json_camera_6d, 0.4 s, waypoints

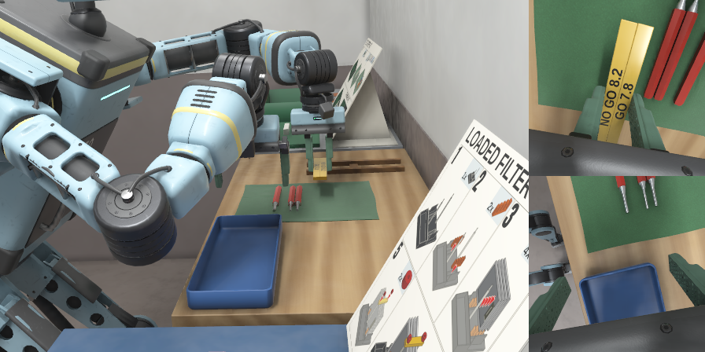R -22 5 1136, 8 80 59, 99 -2 -11, 110. L 119 -24 1348, 7 96 27, -99 4 10, 27. Base. Camera 413, -6 -96 -27
{"right": {"position": [-0.022, 0.005, 1.136], "rotation": [0.074, -0.598, 0.798, 0.994, -0.023, -0.110], "gripper": 0.110}, "left": {"position": [0.119, -0.024, 1.348], "rotation": [-0.089, 0.278, -0.957, -0.994, 0.041, 0.105], "gripper": 0.027}, "base": [0.000, 0.000, 0.000]}

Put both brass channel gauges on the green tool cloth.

{"right": {"position": [-0.023, 0.005, 1.136], "rotation": [0.074, -0.598, 0.798, 0.994, -0.024, -0.110], "gripper": 0.110}, "left": {"position": [0.065, 0.012, 1.301], "rotation": [-0.090, 0.276, -0.957, -0.994, 0.039, 0.105], "gripper": 0.000}, "base": [0.000, 0.000, 0.000]}
